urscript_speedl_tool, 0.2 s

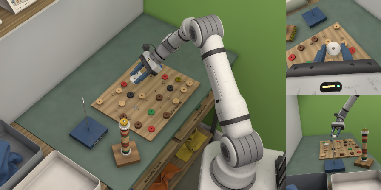R -32 1241 1174, -70 65 -29, -39 -1 92, 41. Base. Camera 2175, 0 76 65, 100 0 0

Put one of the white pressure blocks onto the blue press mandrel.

speedl(in_tool([0.211, -0.104, 0.046, 0.00, 0.00, 0.00]), a=5)
rq_move(182)
set_base([0.000, 0.000, 0.00])
